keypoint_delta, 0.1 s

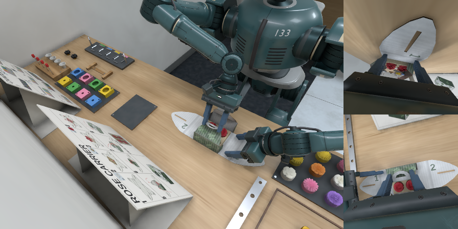R 81 577 437, -29 87 -40, -79 2 62, 46. L 154 642 393, -57 70 44, -61 0 -79, 71. Base. Camera 659, -7 76 65, 100 9 0

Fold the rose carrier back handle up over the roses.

R500506502496501505503499499 L500509501503504500503503500 B500500500
